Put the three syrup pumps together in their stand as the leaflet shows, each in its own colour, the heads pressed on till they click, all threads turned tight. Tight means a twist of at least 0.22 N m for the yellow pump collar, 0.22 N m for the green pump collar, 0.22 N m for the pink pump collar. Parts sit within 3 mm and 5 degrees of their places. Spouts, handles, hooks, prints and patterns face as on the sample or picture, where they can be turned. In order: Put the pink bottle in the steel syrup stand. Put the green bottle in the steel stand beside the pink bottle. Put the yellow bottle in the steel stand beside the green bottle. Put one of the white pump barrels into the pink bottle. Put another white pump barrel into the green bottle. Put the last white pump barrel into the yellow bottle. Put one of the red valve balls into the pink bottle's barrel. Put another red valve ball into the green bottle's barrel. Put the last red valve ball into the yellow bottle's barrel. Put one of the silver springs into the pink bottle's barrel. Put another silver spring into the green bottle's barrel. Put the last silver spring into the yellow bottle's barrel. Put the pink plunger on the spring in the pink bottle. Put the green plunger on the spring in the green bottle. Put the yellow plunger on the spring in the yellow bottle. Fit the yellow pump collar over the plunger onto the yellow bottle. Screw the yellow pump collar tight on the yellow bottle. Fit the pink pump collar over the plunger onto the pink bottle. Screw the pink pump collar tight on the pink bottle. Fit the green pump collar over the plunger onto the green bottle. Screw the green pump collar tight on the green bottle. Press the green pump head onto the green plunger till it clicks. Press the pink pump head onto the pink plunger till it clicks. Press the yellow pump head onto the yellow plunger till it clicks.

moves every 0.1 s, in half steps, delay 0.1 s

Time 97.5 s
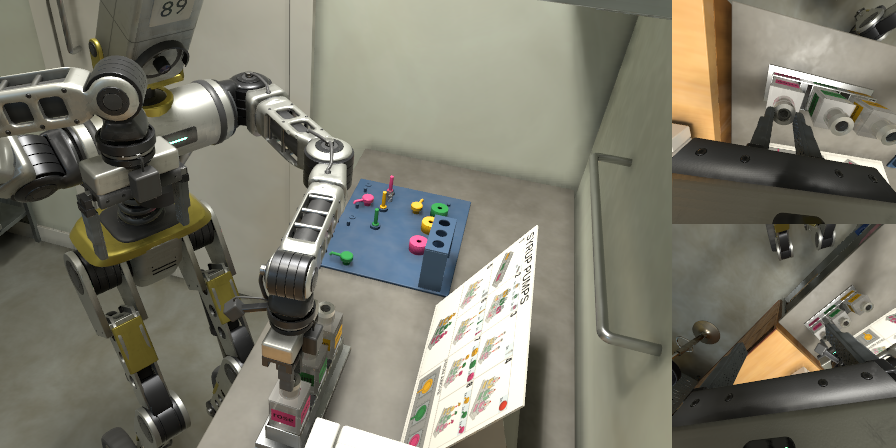C537 R439631413500600500575500566110e369590406 L491693404500600500532500595027e502638475

hold
L501496501500500500503
L504476513500498500500
L511458531500496500500
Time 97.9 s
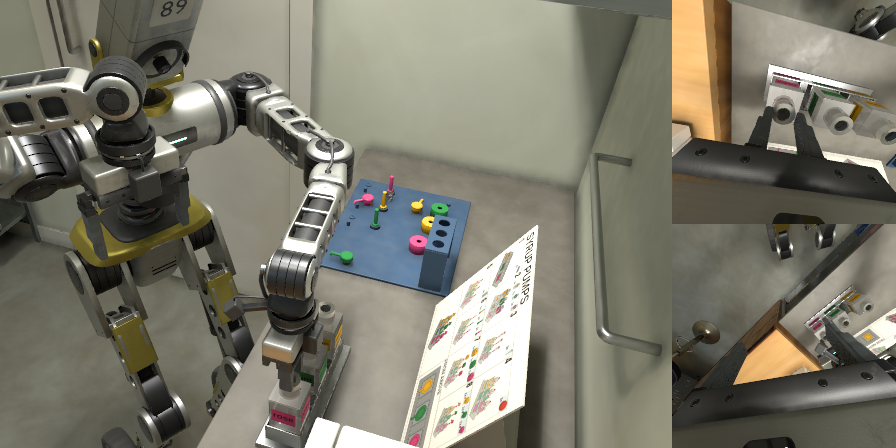C537 R439631412500600500575500566110e369590406 L491692404500600500532500595030e503638475

L521464563500490500500
L532482594500484500500
L537494614501482501500
L539496621501480501500
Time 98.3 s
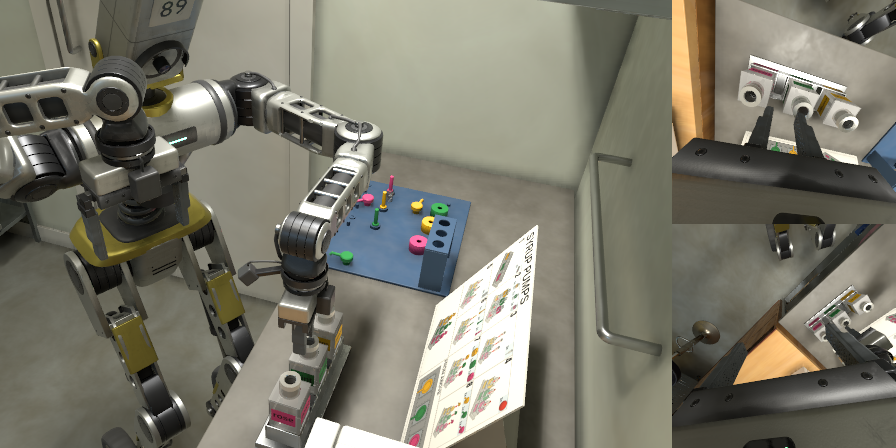C537 R439631412500600500575500566110e369590406 L496686420501600499523500597030e515634486

L539500624501480501500e570494610
L540502625501480501500
L540508625501480501500
L539512624501482501500
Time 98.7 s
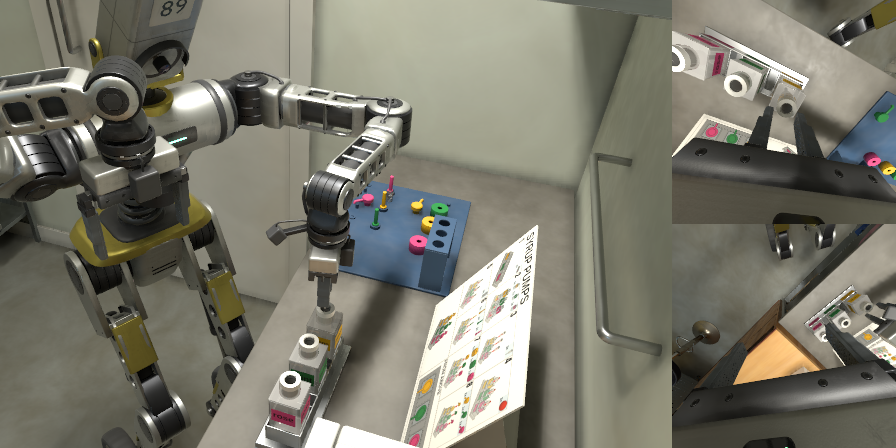C537 R439631413500600500575500566110e369590406 L504685446500600499509501600030e531634510

L540518622503482500500
L541520624503480500500
L541522624503480500500
L540522622500480500500
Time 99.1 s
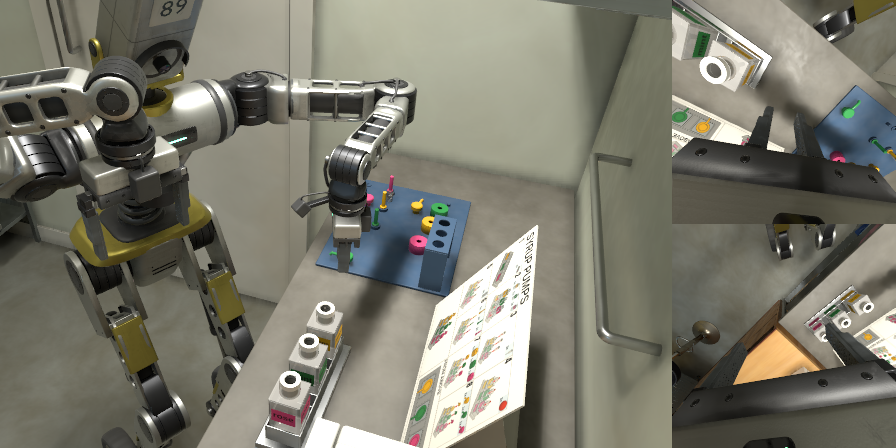C537 R439631412500600500575500566110e369590406 L512689473500600500495501600030e536636537

L540522622500480500500
L539520624501480501500
L539520621503480500500
L539520621503482500500
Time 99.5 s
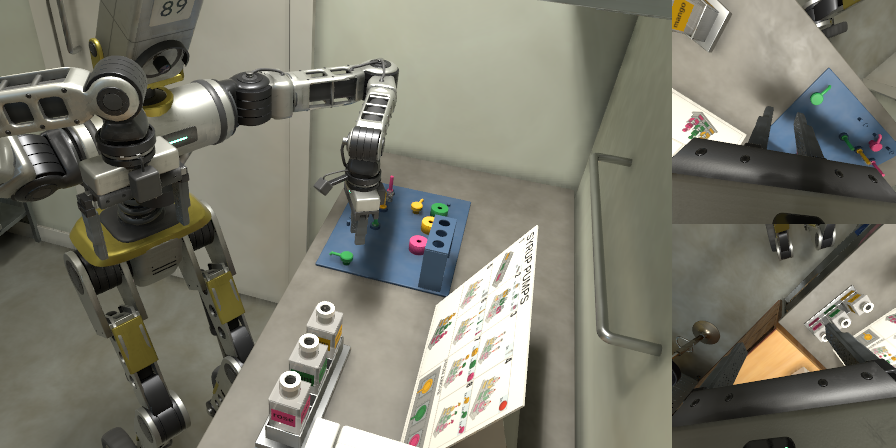C537 R439631413500600500575500566110e369590406 L521693499500600499480501598030e530638568

L540520622500482500500
L540520622500480500500e409494604
L540520622501480499500e408498586
L541520621501480499500e408498569
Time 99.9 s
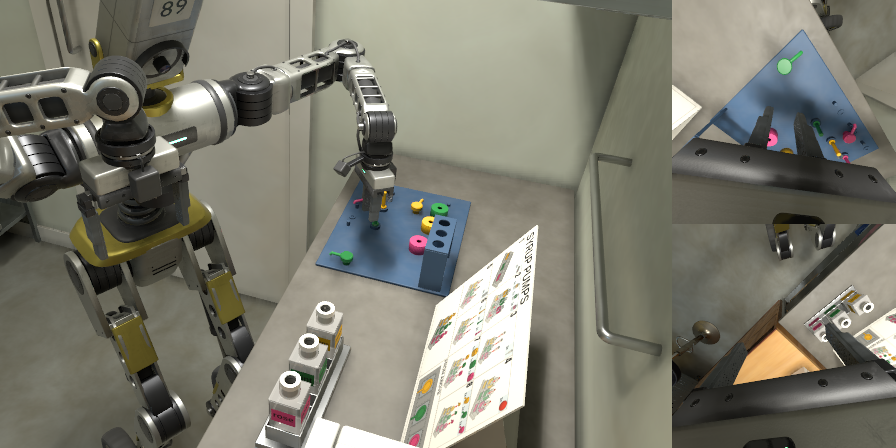C537 R439631413500600500575500566110e369590406 L529698525500600499466501594030e512637593

L539520621501480501500e414494555
L539522621501480501500e424494542
L541520621501480499500e434494530
L540522620501480499500e444494523
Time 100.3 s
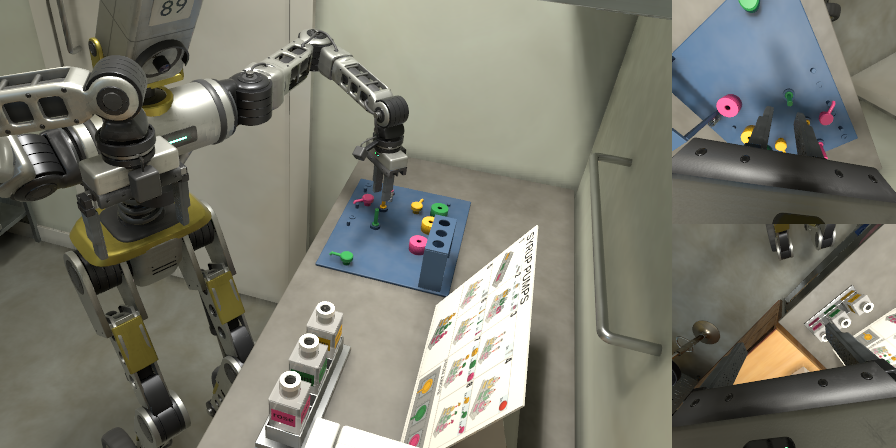C537 R439631413500600500575500566110e369590406 L537702552500600500453500588030e493636605

L536532615500482500500e463500513
L535544605500484500500e477504508
L527550580501488499500
L516544551
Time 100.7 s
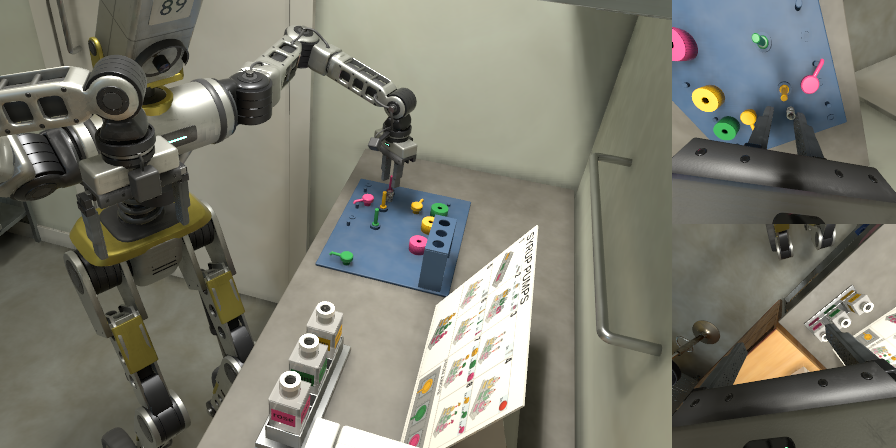C537 R439631413500600500575500566110e369590406 L545710576500600499442500581030e484636608

L509526524501498499500
L503510509
hold
hold
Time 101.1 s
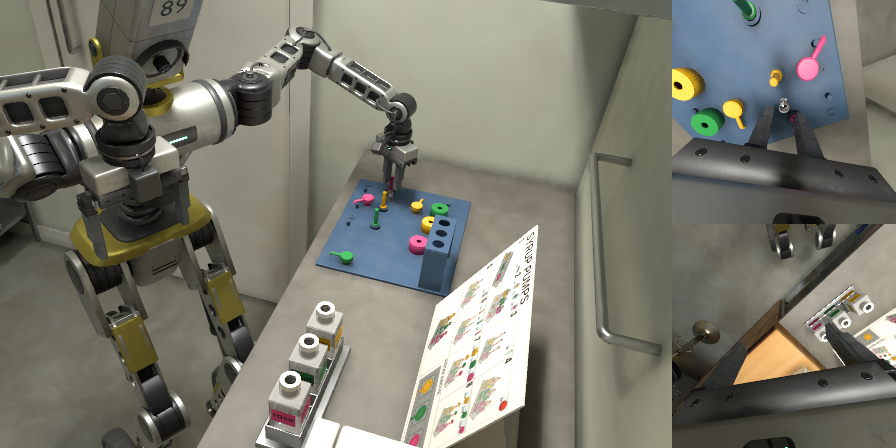C537 R439631413500600500575500566110e369590406 L546715581500600500440500580030e484636608

L500520497
L500540497
L501542499e516510496
L500532500e511510497
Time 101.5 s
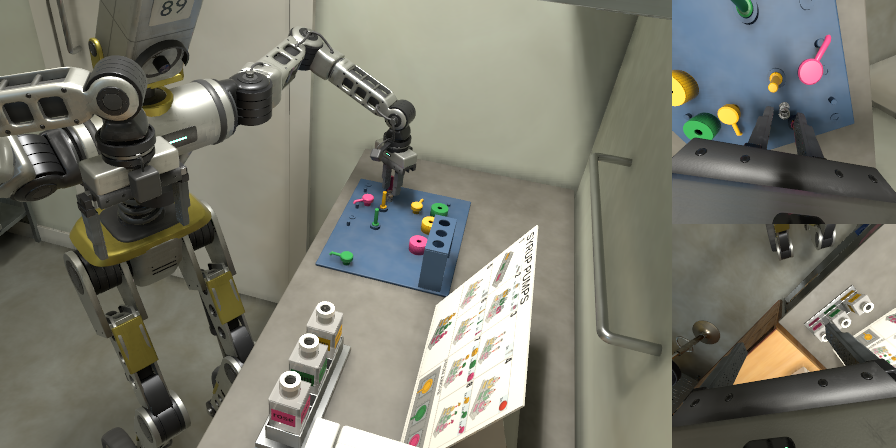C537 R439631413500600500575500566110e369590406 L546720580500600500440500580030e485637608

L500518500e506504500
Le499502499
hold
L500500500500498500482
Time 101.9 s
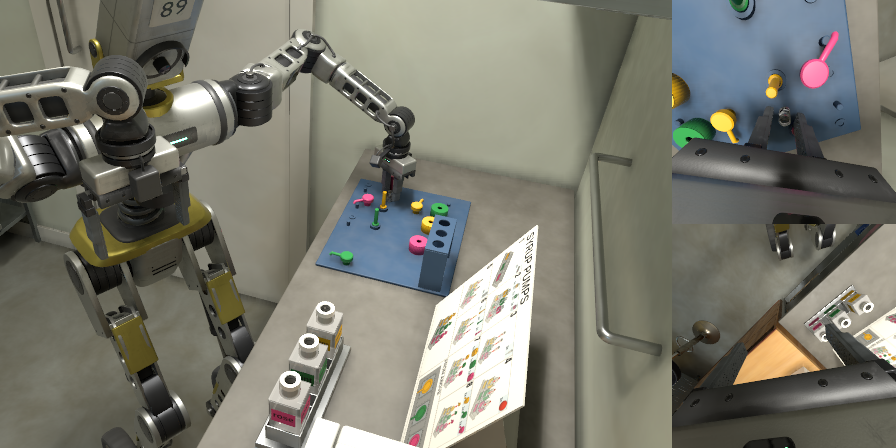C537 R440631413500600500575500566110e369590406 L546724580500600500440500580030e487638607

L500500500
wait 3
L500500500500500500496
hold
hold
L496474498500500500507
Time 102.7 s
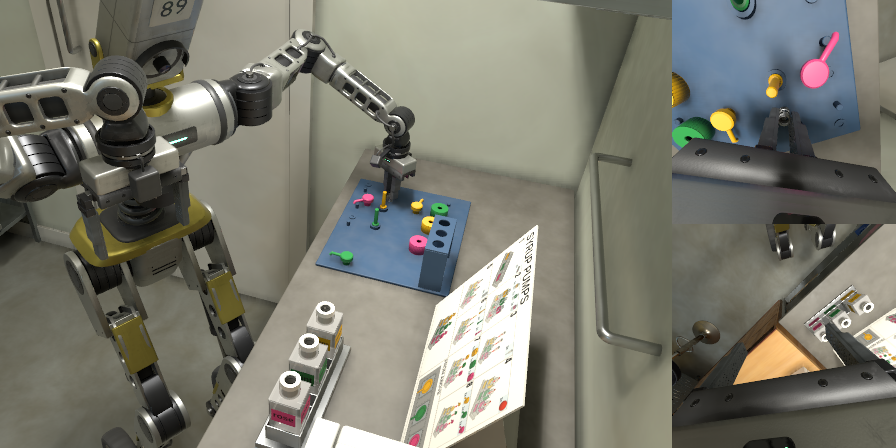C537 R439631413500600500575500566110e369590406 L546724580500600500440500580015e487638607

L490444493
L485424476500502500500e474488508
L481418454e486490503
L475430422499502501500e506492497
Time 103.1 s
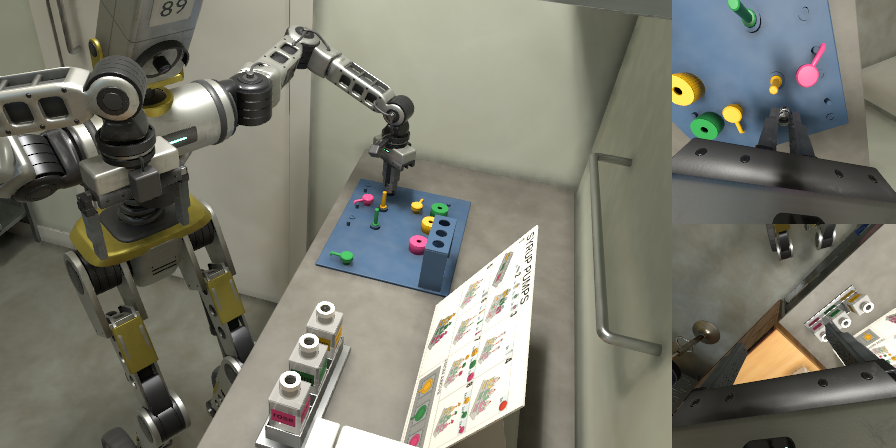C537 R439631413500600500575500566110e369590406 L544714578501600500440500580015e483636609

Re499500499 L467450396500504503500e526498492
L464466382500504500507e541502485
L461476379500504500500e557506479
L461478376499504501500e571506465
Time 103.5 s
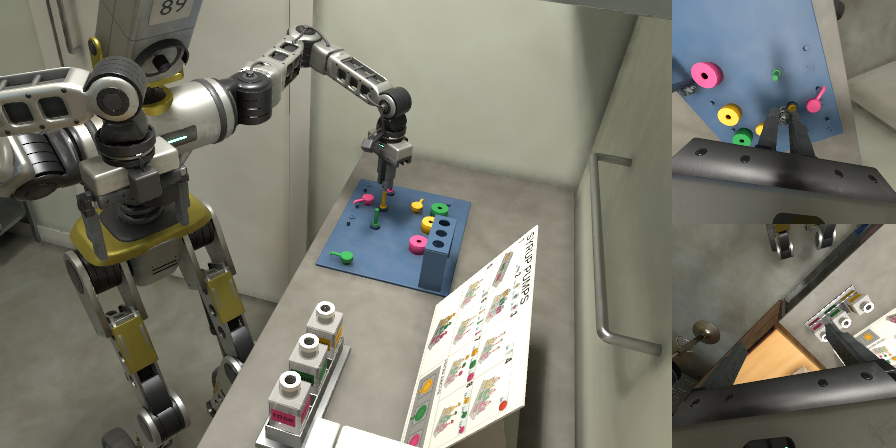C537 R439631412500600500575500566110e369590406 L538702558501600500442500581015e487635607

L461480376499504501500e586504454
L460482378499504501500e592510442
L461478376500504500500
L460480378500504500500
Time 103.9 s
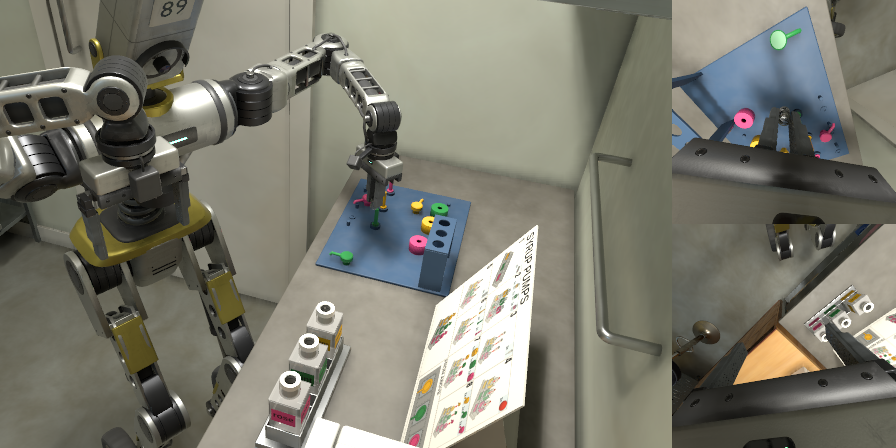C537 R440631413500600500575500566110e369590406 L530697531500600500445500583015e505637598

L461480376499504501500
L461480376499504501500
L461480376499504499500
L461480376499504499500
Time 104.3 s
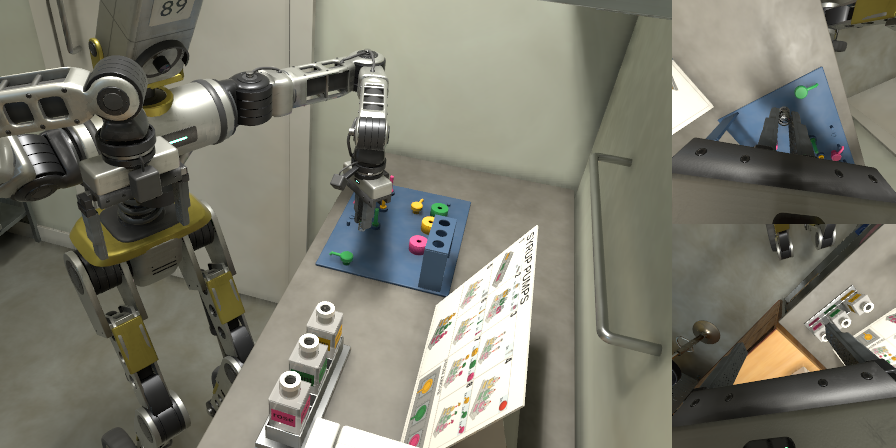C537 R439631413500600500575500566110e369590406 L522693504500600501447499585015e525638576

L461478376499504501500e545492362
Re499500499 L460478378499504501500e528486362
L460480378499504499500e514488364
L460480378499506499500e500490367
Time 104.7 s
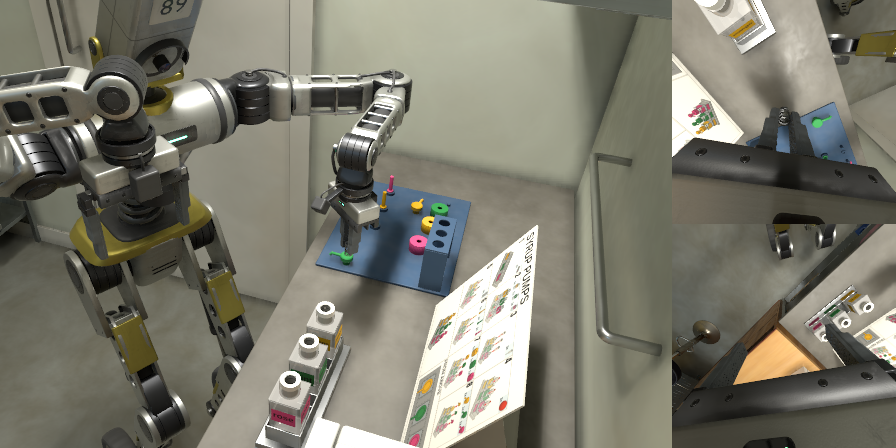C537 R440631413500600500575500566110e369590406 L514688478500600500450500586015e536636546

L461480376e486486370
L461484376499504501500
L460490375499504501500
L461494376497506500500
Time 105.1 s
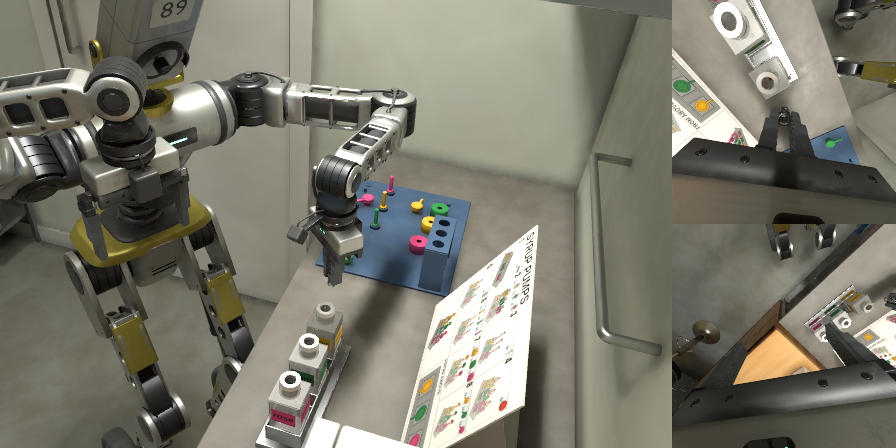C537 R439631412500600500575500566110e369591406 L505684451500600501452499588015e533634517

L464500385
L474508412499504499500
L484514443
L493510473
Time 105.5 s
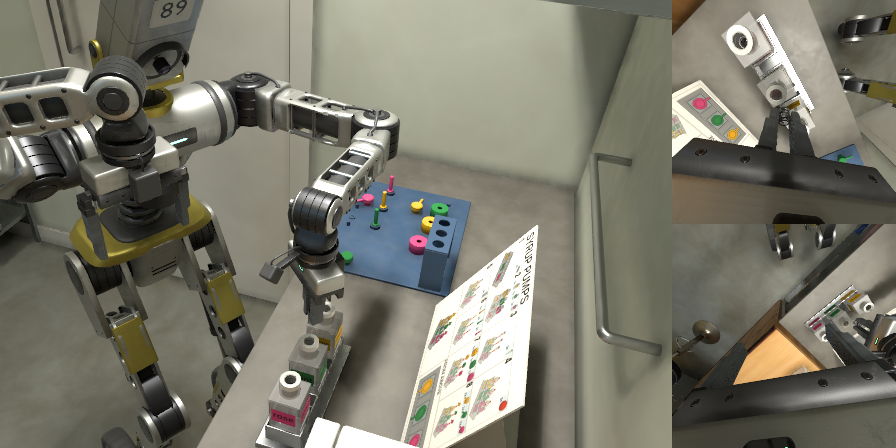C537 R439631412500600500575500566110e369591406 L498684427500600501455499589015e523633495

hold
hold
hold
Re497490497 L501518501
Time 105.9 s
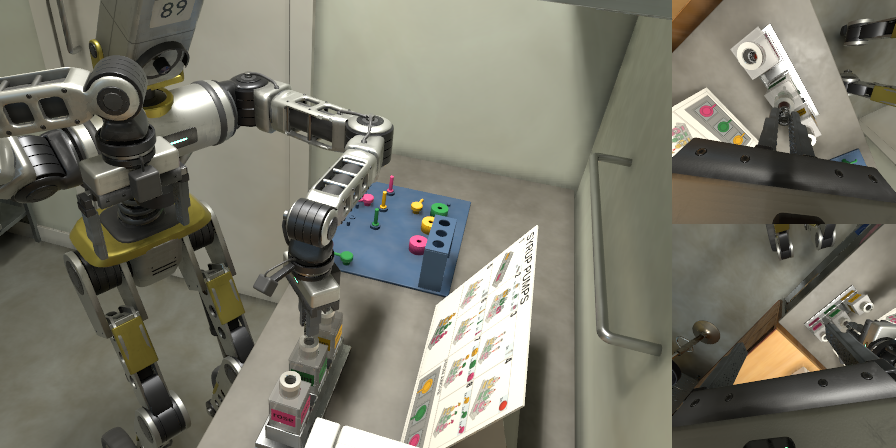C537 R439631413500600500575500566110e369591406 L497685424500600500455500589015e521634492

L501534501
L501536501
L500530500
L500516500
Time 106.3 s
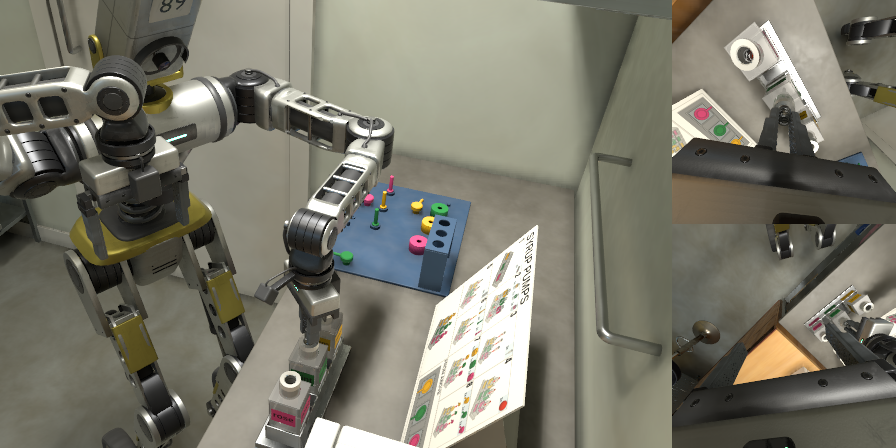C537 R439631413500600500575500566110e369589406 L497690424500600500455500589015e521636492

L500506500
hold
hold
L500500500500500500512
hold
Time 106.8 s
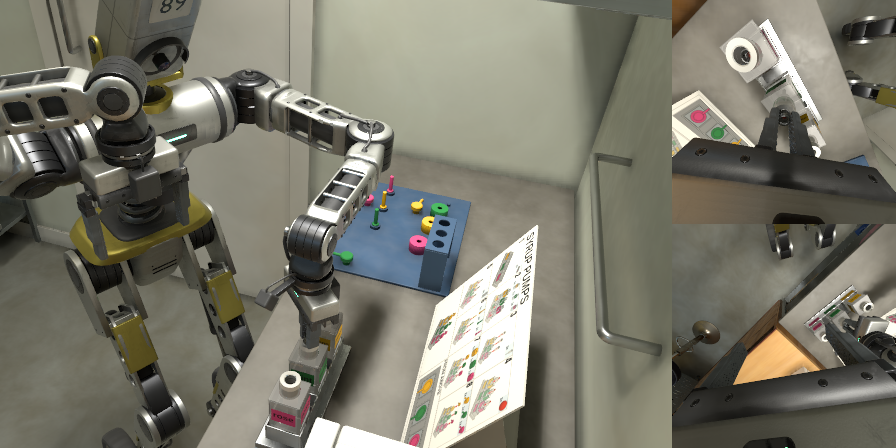C537 R439631413500600500575500566110e369590406 L497693424500600500455500589015e521637492

hold
hold
L504486504500500500503
L508460511499498501500
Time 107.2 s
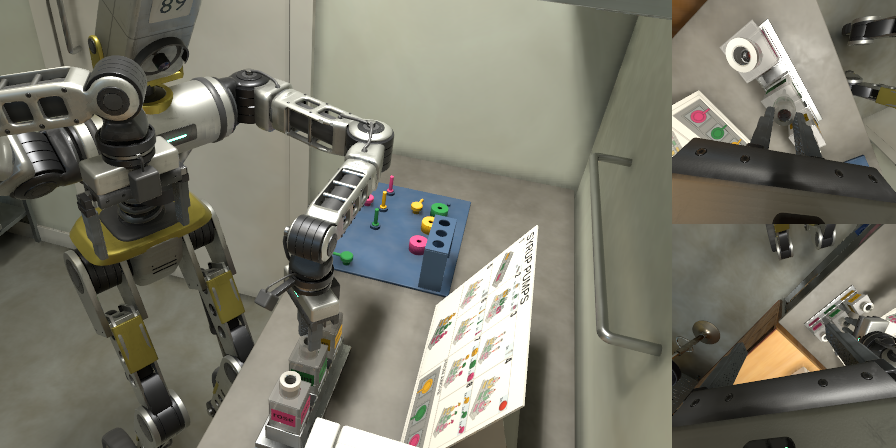C537 R439631413500600500575500566110e369589406 L497693424500600500455500589027e521637492

L523450533498492504500
L545460565497486508500
L563478589494482511500
L570494599491480511500
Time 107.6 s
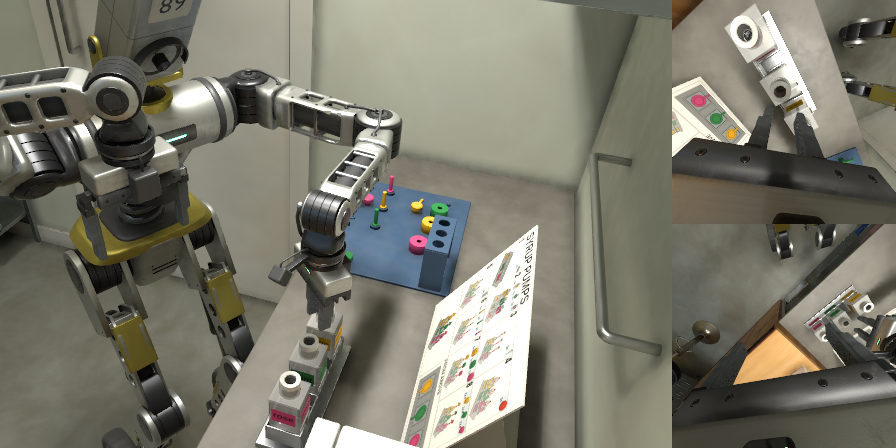C537 R439631412500600500575500566110e369590406 L502684431498600498451500587030e527634501

L572504600491480511500
L570506599490478510500
L572506600490478510500
L573506599490480510500
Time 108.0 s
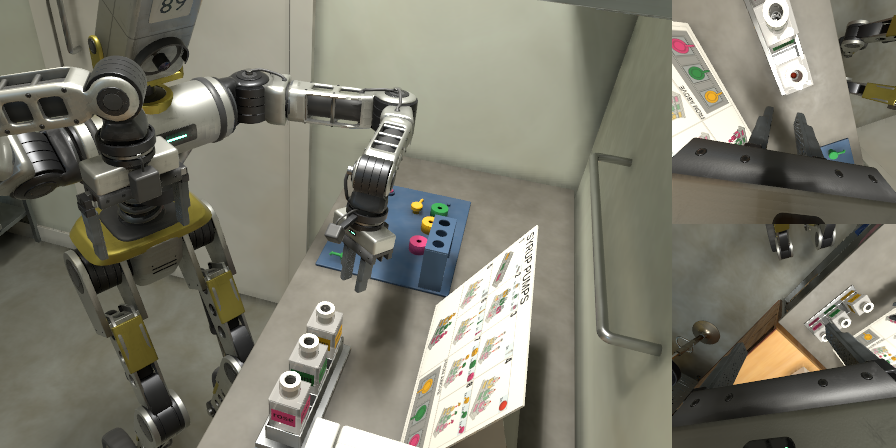C537 R439631412500600500575500566110e369590406 L517684453491599490438502578030e536636529

L574508601490480510500
L574506601490478510500
L573506599489478508500
L573506599489478508500
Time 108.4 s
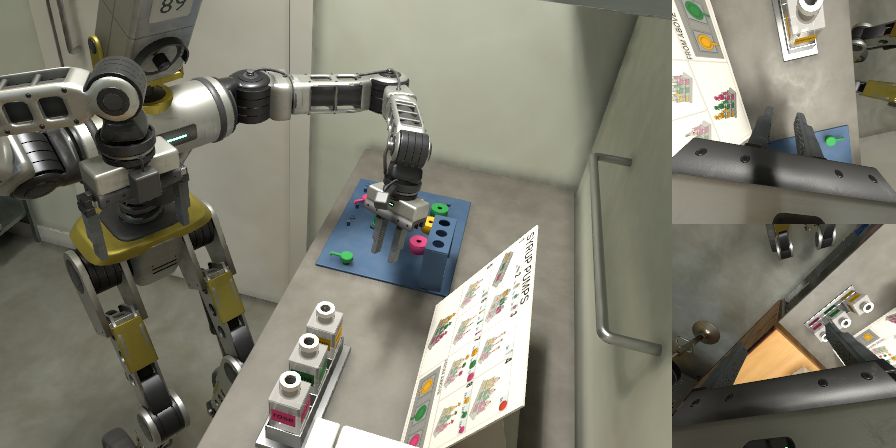C537 R439631413500600500575500566110e369590406 L533685475486597480426503567030e533638558

L574506601491480508500
L574506601491480508500
L573508599489478508500
L573506599489478508500
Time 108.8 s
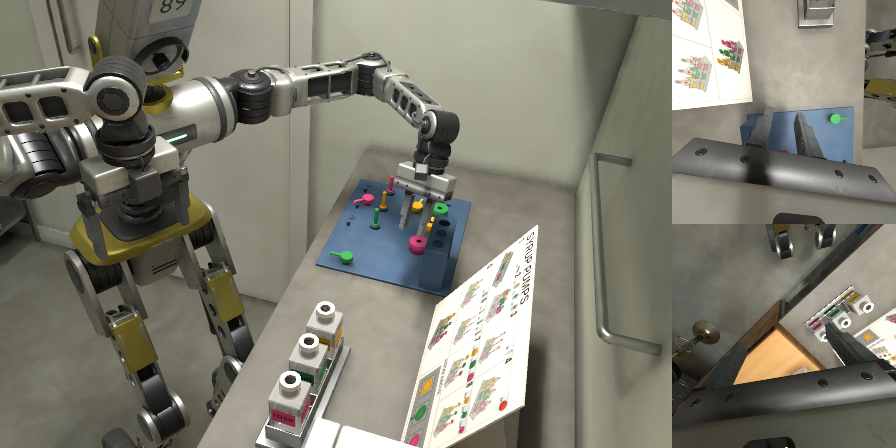C537 R439631413500600500575500566110e369590406 L549687497484594469416503554030e524637577

L574508598490478510500
L574510598488478511500
L569530592489480508500
L559560579491484505500
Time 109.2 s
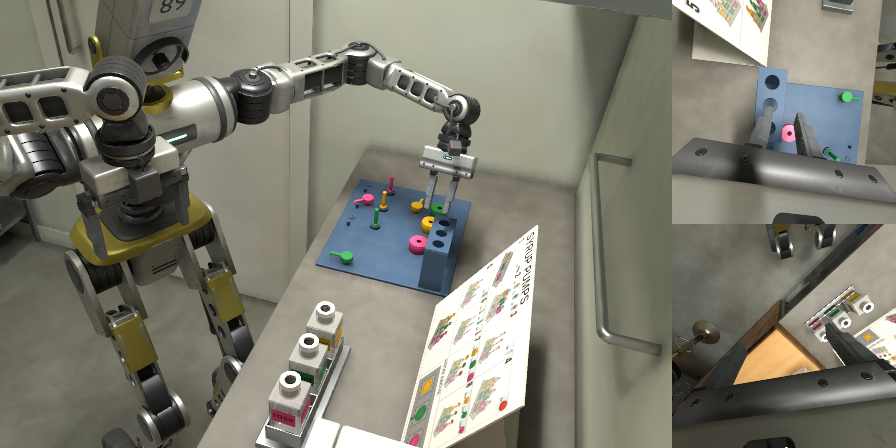C537 R439631412500600500575500566110e369590406 L565688518483589458408501539030e518635586

L541590557497490503500
L525608532499494501500
L511602514
L505578509
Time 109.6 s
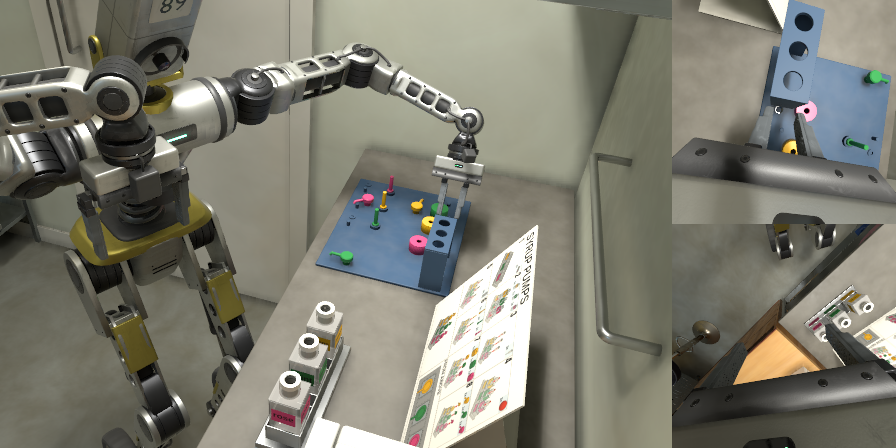C537 R439631413500600500575500566110e369590406 L574706531484587453405500531030e519637584

L503546506
L501520501
hold
hold
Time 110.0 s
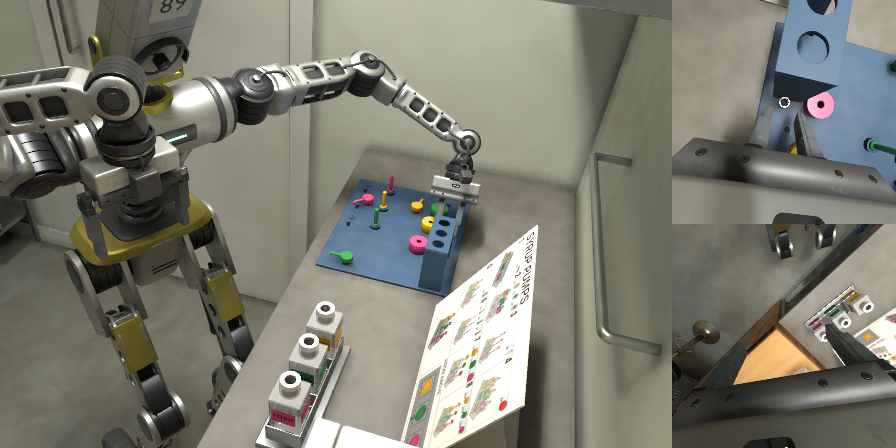C537 R439631413500600500575500566110e369589406 L575717532484587453405500531030e522640581

L500498500500498500500
hold
hold
L497514489
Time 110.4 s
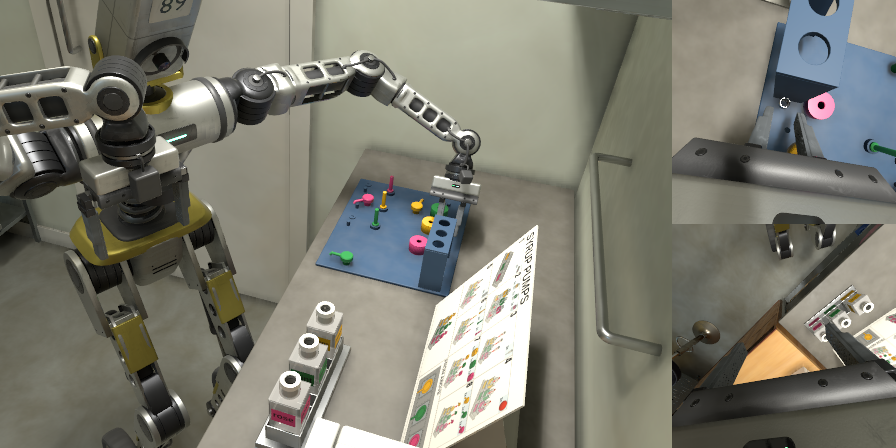C537 R439631413500600500575500566110e369589406 L575717532485587453405500530030e522640581

L496530482
L493532481
L496526487
L496514493
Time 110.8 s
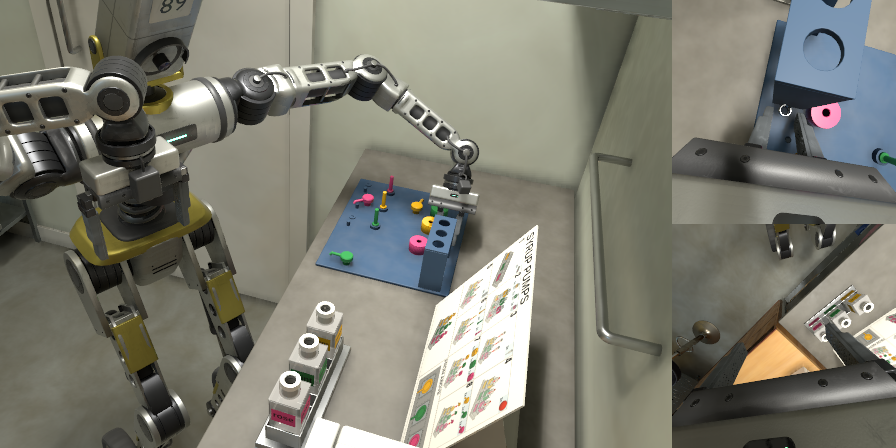C537 R440631413500600500575500566110e369589406 L574722529485587453405500530030e523641580

L499504499
hold
L500500500500500500482
hold
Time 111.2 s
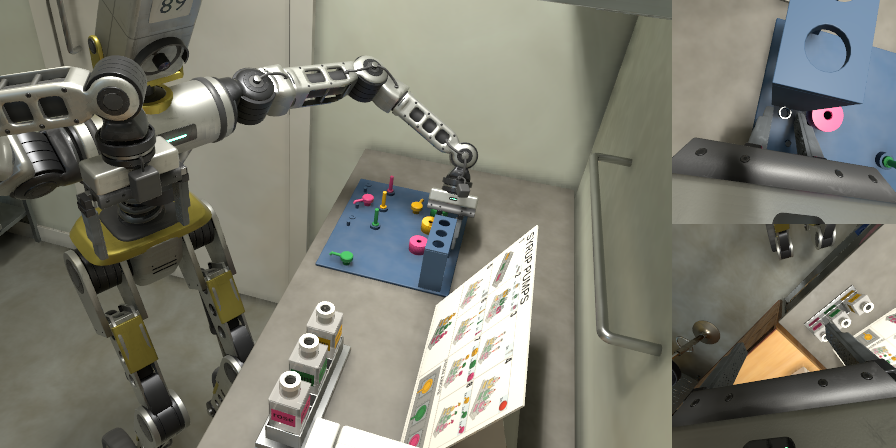C537 R439631413500600500575500566110e369589406 L574723529485587453405500530030e523642579

L500500500
hold
hold
L500500500500500500496
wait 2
L504476507500500500507
L510450513
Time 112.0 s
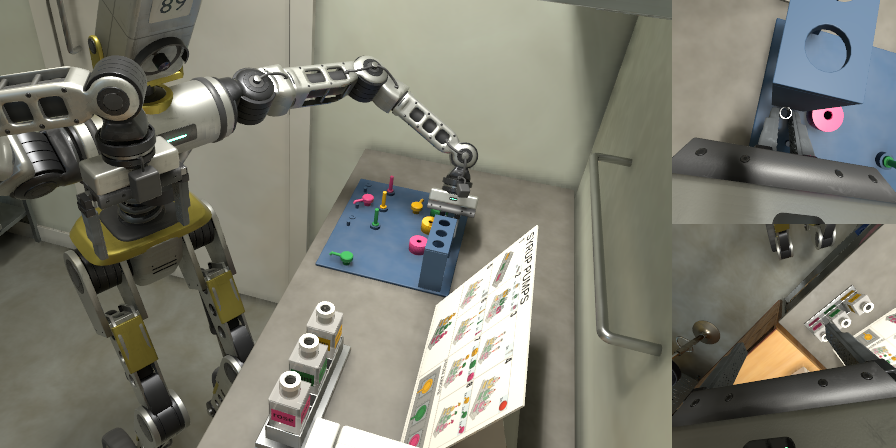C537 R439631413500600500575500566110e369589406 L574723529485587453405500530015e523642579

L508428511
L506416503
L500398497
L495384491
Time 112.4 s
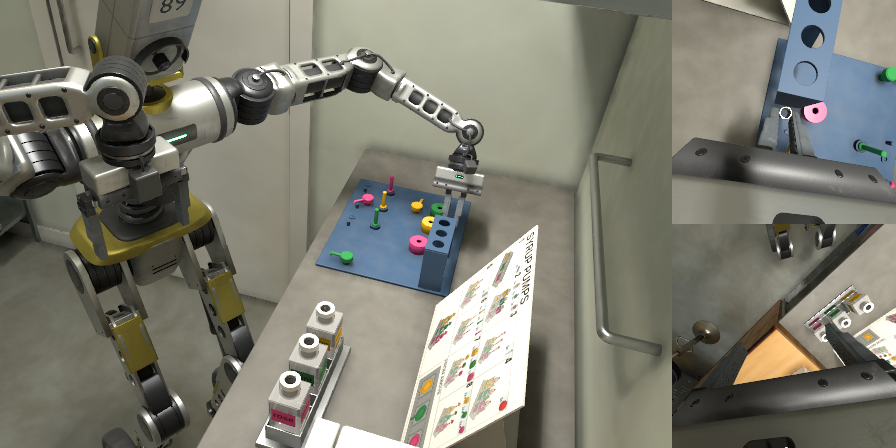C537 R439631413500600500575500566110e369589406 L575707530485587453405500530015e521638583

L493376490
L488378484
L468398464
L449424438
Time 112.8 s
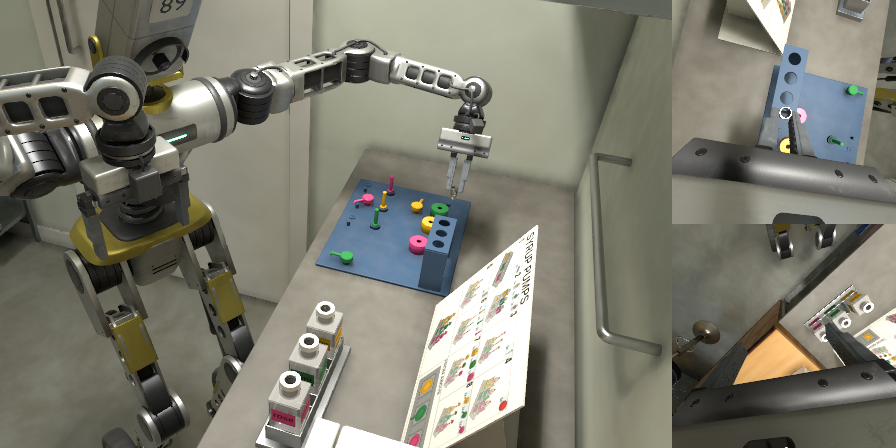C537 R439631413500600500575500566110e369589406 L573681527485587453405500530015e517635587

L432462418
L423494408
L420510405499502501500
L419512404
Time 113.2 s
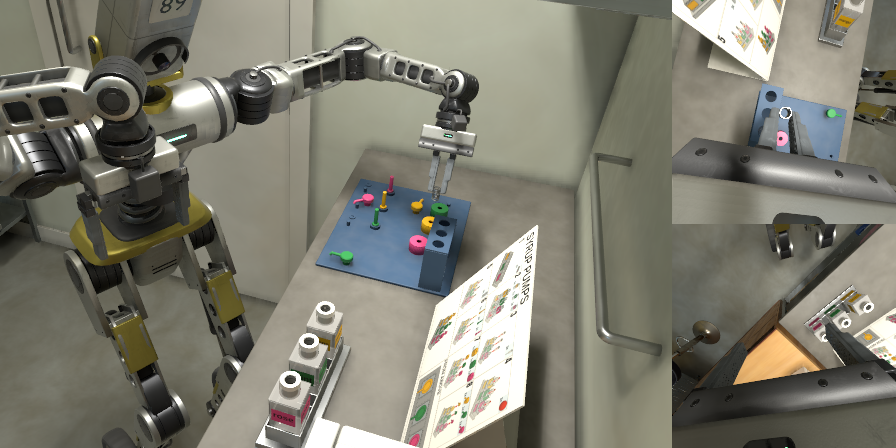C537 R439631413500600500575500566110e369589406 L558674510485587453405500530015e517634587

L419514404
L419514404
L419512404
L419512404e538514444
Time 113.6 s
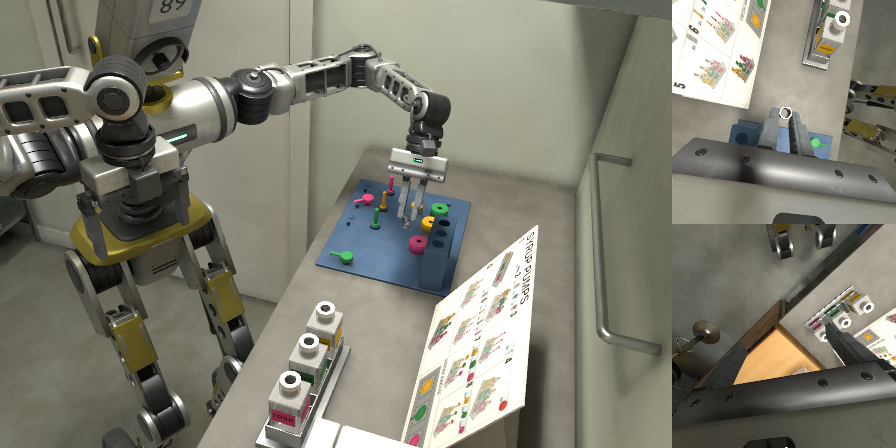C537 R439631413500600500575500566110e369589406 L541677489485587453405500531015e521636582

L420512405e540514434
L420510405e540512420
L420512405e537516412
L420512405
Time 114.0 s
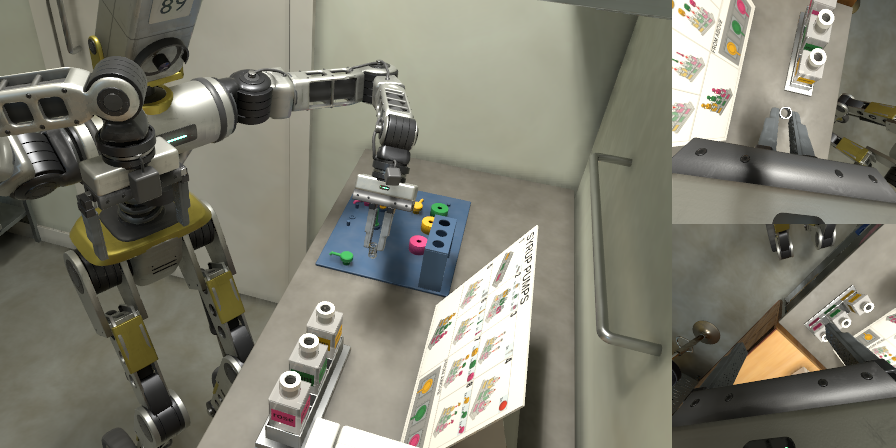C537 R439631413500600500575500566110e369590406 L523679468484587453405500531015e530639568

L421512406500502500500
L425512414
L443514435
L465514458
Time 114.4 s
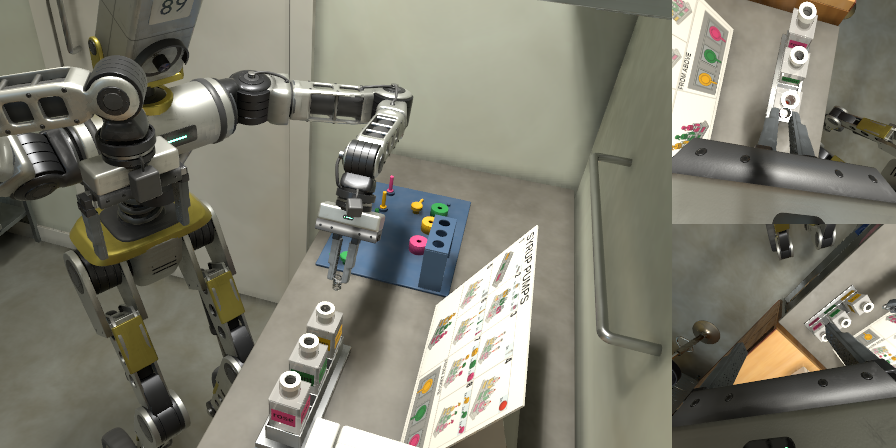C537 R439631412500600500575500566110e369590406 L507682448484587453405500532015e535643545

L485510481
hold
hold
hold
hold
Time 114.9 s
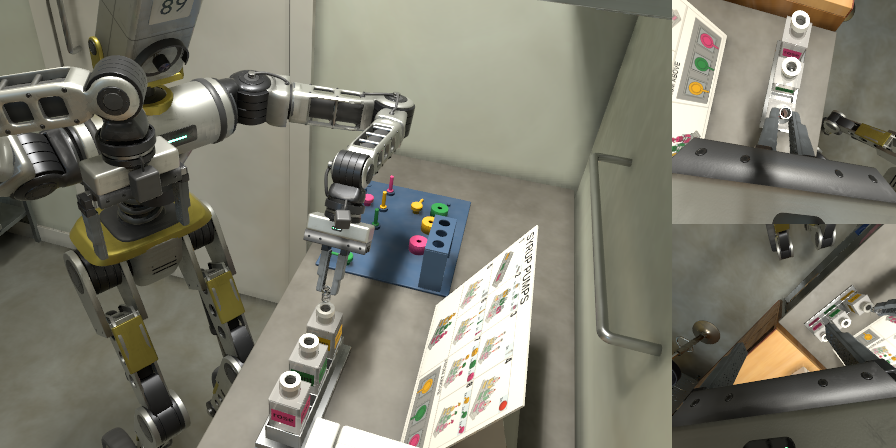C537 R439631413500600500575500566110e369590406 L504684445484587453405500532015e536644538

L500516500
L500534500
L501538501
L500528500
